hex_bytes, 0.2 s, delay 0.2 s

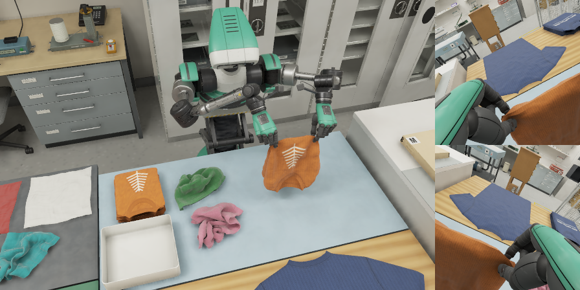R 208 967 956, 28 96 -8, 20 -14 -97, 0, tips 16 39 123, 16 57 124, 7 45 63, -11 42 56, -22 41 51. L 368 969 988, -21 96 -19, -21 14 97, 0, tips 16 -40 123, 16 -56 124, 6 -45 63, -10 -43 56, -22 -42 51. Base. Camera 2077, 0 71 70, 100 1 0

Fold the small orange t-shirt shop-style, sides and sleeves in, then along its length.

75883E78B7D88007D6FFF8008008008008008008008008008008008008008008008D77CE7EC8308037F9FFF800800800800800800800800800800800800800800800800800800
